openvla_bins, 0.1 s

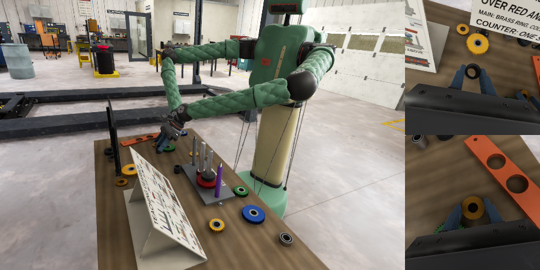R -275 48 1301, -64 75 17, -28 -43 86, 51. L -207 57 1046, -61 78 10, -41 -42 81, 32. Base. Camera 1395, 6 -90 -43

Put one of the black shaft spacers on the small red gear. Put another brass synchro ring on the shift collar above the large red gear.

128 128 128 128 128 128 90 143 122 121 127 133 131 47 128 128 128
